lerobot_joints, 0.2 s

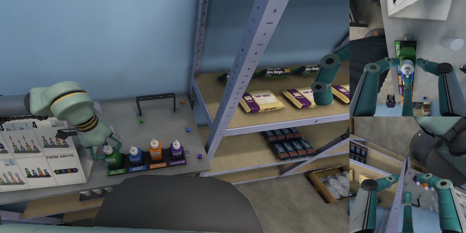R joints -29 130 89 123 -79 131 118, 228 -219 1315, 0 0 -100, -8 100 0, 45, tips 0 -31 147, 26 15 146, -26 15 146. L joints 90 61 -93 140 -127 106 86, 331 256 983, 0 0 -100, 75 66 0, 41, tips 0 29 147, 24 -14 146, -25 -14 146. Torso joints 410. Base. Camera 102 3 1441, 65 2 -76, 4 -100 0
{"right_j1.pos": -29.1, "right_j2.pos": 130.1, "right_j3.pos": 88.9, "right_j4.pos": 123.3, "right_j5.pos": -79.2, "right_j6.pos": 131.2, "right_j7.pos": 118.3, "right_grip.pos": 32, "right_thumb_x.pos": 0.0, "right_thumb_y.pos": -30.5, "right_thumb_z.pos": 146.7, "right_index_x.pos": 26.4, "right_index_y.pos": 15.2, "right_index_z.pos": 146.3, "right_middle_x.pos": -26.3, "right_middle_y.pos": 15.2, "right_middle_z.pos": 146.3, "left_j1.pos": 89.7, "left_j2.pos": 61.3, "left_j3.pos": -92.9, "left_j4.pos": 139.7, "left_j5.pos": -126.6, "left_j6.pos": 106.5, "left_j7.pos": 86.1, "left_grip.pos": 29, "left_thumb_x.pos": 0.0, "left_thumb_y.pos": 28.6, "left_thumb_z.pos": 146.7, "left_index_x.pos": 24.4, "left_index_y.pos": -14.1, "left_index_z.pos": 146.4, "left_middle_x.pos": -25.1, "left_middle_y.pos": -14.5, "left_middle_z.pos": 146.4, "t1.pos": 409.7, "forward.pos": 0.0, "left.pos": 0.0, "turn_left.pos": 0.0}

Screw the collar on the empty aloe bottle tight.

{"right_j1.pos": -29.3, "right_j2.pos": 130.0, "right_j3.pos": 89.0, "right_j4.pos": 123.7, "right_j5.pos": -79.0, "right_j6.pos": 130.8, "right_j7.pos": 118.8, "right_grip.pos": 32, "right_thumb_x.pos": 0.0, "right_thumb_y.pos": -30.5, "right_thumb_z.pos": 146.7, "right_index_x.pos": 26.0, "right_index_y.pos": 15.6, "right_index_z.pos": 146.8, "right_middle_x.pos": -25.9, "right_middle_y.pos": 15.6, "right_middle_z.pos": 146.8, "left_j1.pos": 85.0, "left_j2.pos": 61.2, "left_j3.pos": -87.7, "left_j4.pos": 139.7, "left_j5.pos": -129.0, "left_j6.pos": 110.1, "left_j7.pos": 122.8, "left_grip.pos": 29, "left_thumb_x.pos": 0.0, "left_thumb_y.pos": 28.8, "left_thumb_z.pos": 146.8, "left_index_x.pos": 24.0, "left_index_y.pos": -14.2, "left_index_z.pos": 146.4, "left_middle_x.pos": -25.1, "left_middle_y.pos": -13.7, "left_middle_z.pos": 146.5, "t1.pos": 411.8, "forward.pos": 0.0, "left.pos": 0.0, "turn_left.pos": 0.0}
